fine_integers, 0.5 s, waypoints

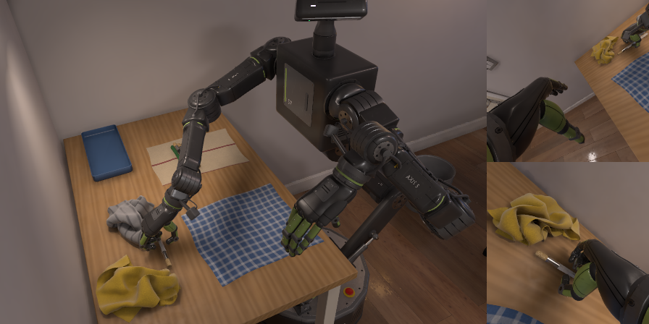R 596 103 790, 0 0 -100, 100 0 0, 16, tips 17 26 107, 17 69 108, 6 44 74, -10 40 66, -21 39 59. L 338 457 1064, 0 0 -100, -100 0 0, 96, tips 15 12 123, 21 -106 124, 4 -106 125, -13 -107 122, -28 -104 102. Base. Camera 677 915 1672, -31 -73 -60, -91 42 -4
59650,10322,79022,-22157,-22260,-57,1551,1714,2557,10652,1739,6859,10780,626,4358,7396,-995,4023,6601,-2100,3889,5948,33752,45669,106450,22185,-22204,9,9600,1505,1197,12309,2111,-10565,12424,396,-10618,12530,-1255,-10691,12154,-2814,-10437,10222,0,0,0

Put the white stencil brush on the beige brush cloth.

59613,10320,77712,-22158,-22258,-47,1568,1714,2657,10652,1739,6759,10780,626,4331,7381,-999,4029,6619,-2063,3887,5938,33764,45679,106450,22192,-22209,-2,9600,1503,1197,12309,2112,-10565,12424,396,-10618,12530,-1257,-10691,12154,-2815,-10437,10222,1,-1,-1
